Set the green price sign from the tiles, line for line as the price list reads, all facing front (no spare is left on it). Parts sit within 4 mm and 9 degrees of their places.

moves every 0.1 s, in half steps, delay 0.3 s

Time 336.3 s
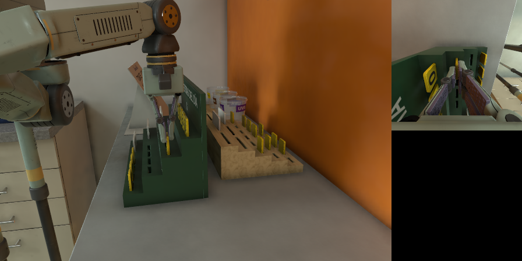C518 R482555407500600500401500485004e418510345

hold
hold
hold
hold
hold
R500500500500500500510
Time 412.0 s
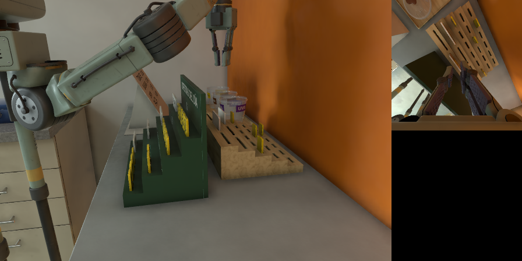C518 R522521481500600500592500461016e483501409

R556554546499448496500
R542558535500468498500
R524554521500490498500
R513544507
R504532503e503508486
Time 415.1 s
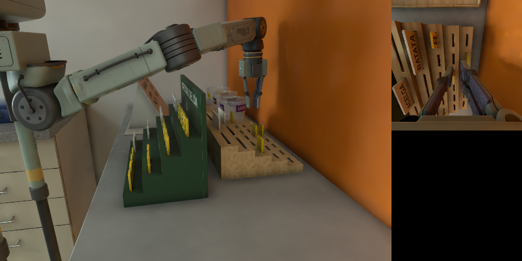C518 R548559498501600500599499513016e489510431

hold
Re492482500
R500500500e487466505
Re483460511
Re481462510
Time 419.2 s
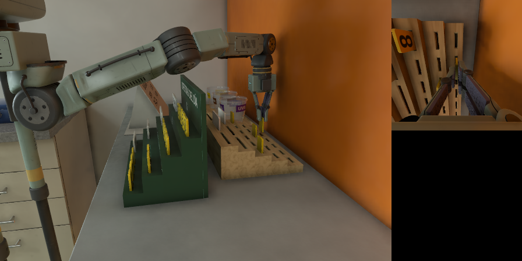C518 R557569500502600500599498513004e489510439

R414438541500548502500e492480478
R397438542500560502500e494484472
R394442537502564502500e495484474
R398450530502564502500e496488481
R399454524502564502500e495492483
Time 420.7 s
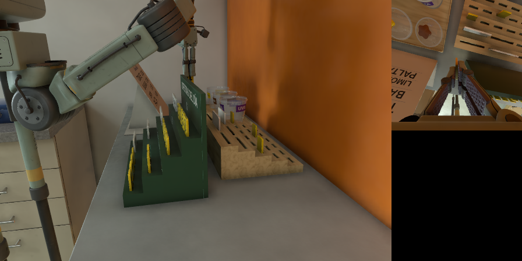C518 R490531510502600501532500405004e482496423

R438502415499564504500e486508423
R450506410499564504500e479508416
R461514402499564504500e464502400
R468518399499564504500e449500395
R476524393499566504500e438508387
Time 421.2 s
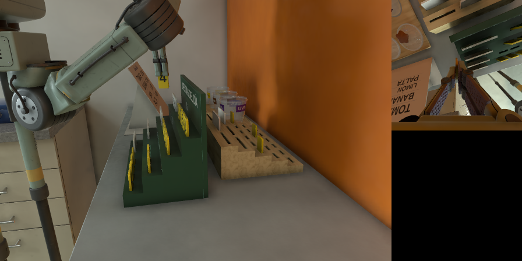C518 R470529492502600501473501404004e479495406

R487528389499564504500e418506383
R496532385499564504500
R500538382500564502500
R508542385500560502500
R514546393498556502500
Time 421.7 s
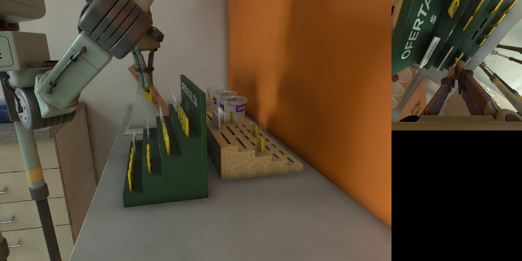C518 R463534465501600501424501435004e464496377

R516550405498540502500e399526436
R516548426500520502500e420524454
R512544453
R506538479
R503540496
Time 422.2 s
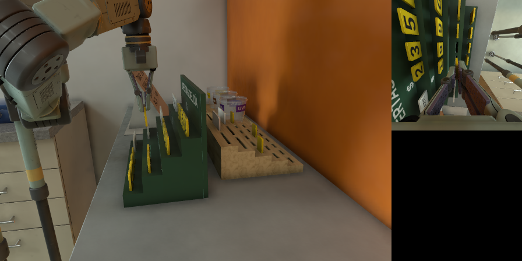C518 R465546436500600500402500481004e437505352

R500542500
R500534500
R500522500
R500512500
hold
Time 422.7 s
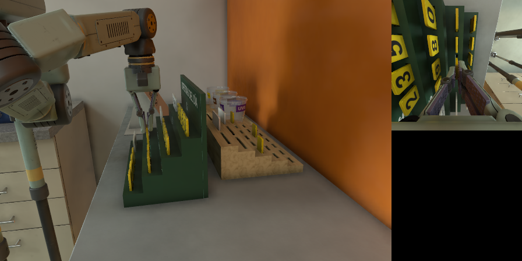C518 R467557430500600500401500484004e431511348

hold
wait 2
R500504500498500500500
R498508500
R498510500
R500510500
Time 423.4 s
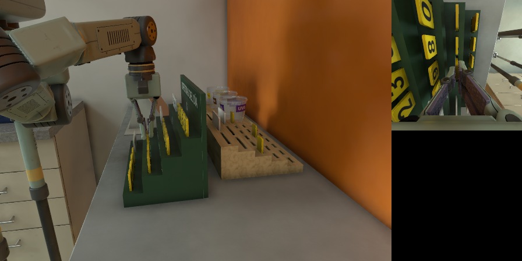C518 R467560429500600501401500484004e431512347

R502510500
R500510500
R500512500
R500512500
R500510500
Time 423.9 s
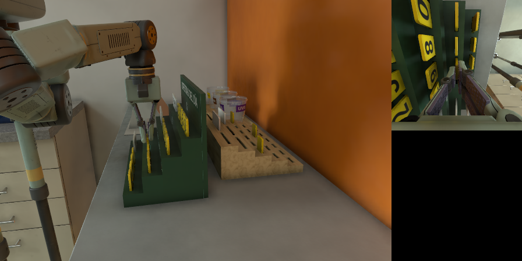C518 R466563429500600500401500484004e431513347

R500510500
R500512500
R500500500
hold
hold
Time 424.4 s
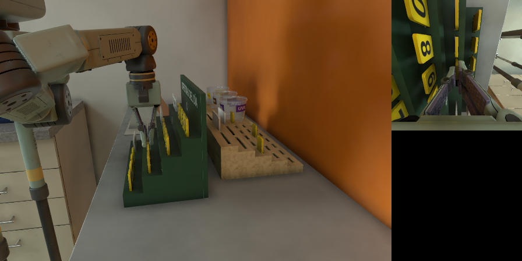C518 R466566429500600500401500484004e431514347

hold
hold
hold
R500500500500500500510
hold
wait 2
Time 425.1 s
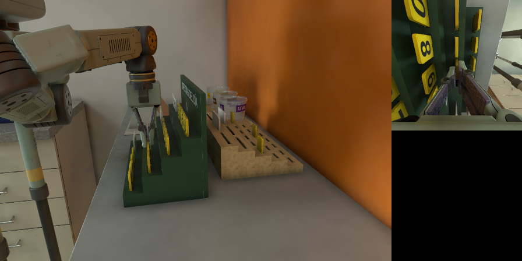C518 R466566429500600500401500484004e431513347

hold
R500498500
R500494500
R500482500
R500468500
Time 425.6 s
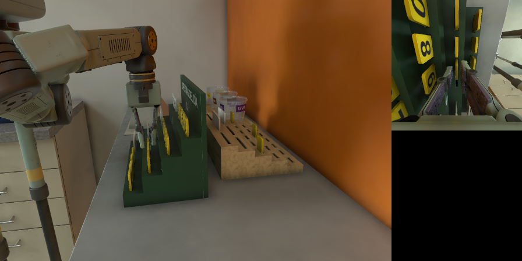C518 R466566429500600500401500484016e431513347

R502450490500494500500
R507434477500482500500
R517430457500464500500e473496494
R527436438500450500500e463498490
R534448427500442500500e457492493
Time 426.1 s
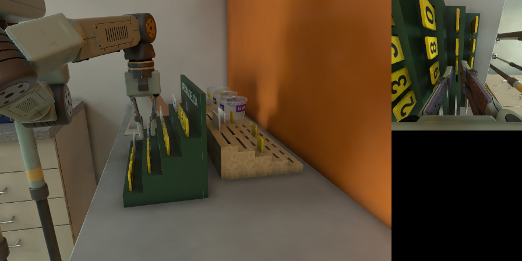C518 R467557428500600500402500480016e430511347

R539458422500436500500e452484496
R543468423498436500500e461482500
R546474428498438500500e475486501
R551478431498436500500e489490502
R554482438498436500500e503488505
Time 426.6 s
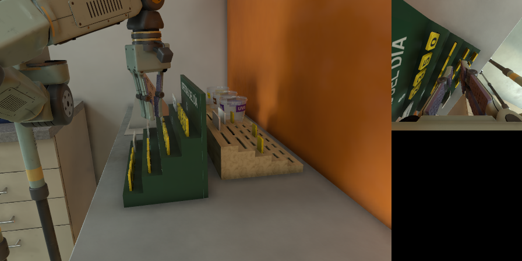C518 R475542411500600501423501436016e420510345

R561484445498436500500e510480510
R565488454498438500500e525488509
R571492464498436498500e547506508
R577494475498436498500e554498514
R579500494498436498500e559490521
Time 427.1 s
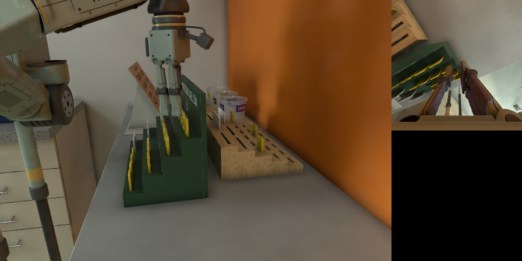C518 R489536394500600500471500404016e418506346

R577502512498438498500
R576504526498438498500
R572508538498436498500
R565512550498436498500
R559514558498438500500e562494538
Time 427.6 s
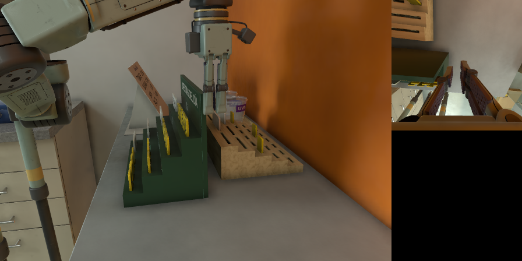C518 R509535391500600500530500404016e433506350

R557516561500438500500e554486542
R551516566500438498500
R549520570500438498500
R546524575500438498500
R541530576500438498500
